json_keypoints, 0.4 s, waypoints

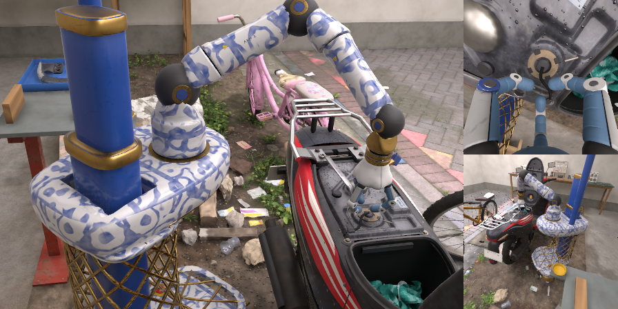R 281 -436 30, 4 6 -100, -65 -76 -7, 27, tips 0 -20 132, 19 11 132, -19 11 133. Base. Camera -671 -776 705, 68 55 -49, 64 -76 3
{"arm": {"points": [276.9, -443.1, 149.4, 296.4, -417.8, 31.3, 265.9, -453.5, 28.0], "thumb": [0.0, -20.3, 131.8], "index": [19.0, 11.2, 132.4], "middle": [-19.4, 10.8, 132.7]}, "base": [0.0, 0.0, 0.000]}

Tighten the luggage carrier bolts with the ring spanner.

{"arm": {"points": [291.9, -456.3, 150.2, 307.4, -430.8, 32.0, 284.4, -467.1, 29.0], "thumb": [0.0, -14.5, 128.7], "index": [18.5, 11.2, 132.6], "middle": [-18.8, 10.4, 133.1]}, "base": [-0.6, 0.3, -0.001]}
